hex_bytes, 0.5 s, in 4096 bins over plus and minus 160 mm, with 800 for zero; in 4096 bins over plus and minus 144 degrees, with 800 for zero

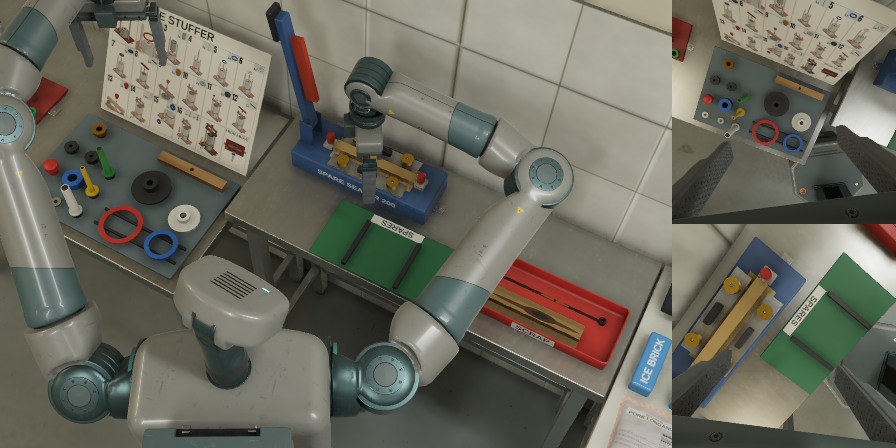R 39 1445 1041, 0 100 0, 2 0 -100, 128. L -417 1255 1167, 0 100 0, 100 0 1, 128. Base. Camera 2447, -1 85 53, 100 2 0

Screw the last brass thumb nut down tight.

7E48117DC7FC8007D6000800800800800800800000800800800
